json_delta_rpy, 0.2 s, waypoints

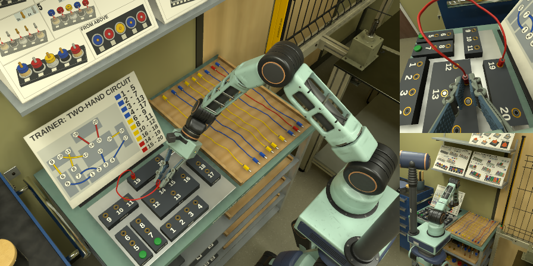R 526 311 74, 1 72 -70, 99 10 11, 13. Base. Camera -25 697 1208, 42 -44 -80, -71 -71 1

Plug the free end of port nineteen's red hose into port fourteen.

{"arm": {"position": {"x": 0.5, "y": -0.9, "z": -10.0}, "rotation": {"roll": -0.6, "pitch": 0.1, "yaw": -0.1}, "grip": 0.00}, "base": {"forward": 0.0, "left": -0.2, "turn_left": 0.0}}
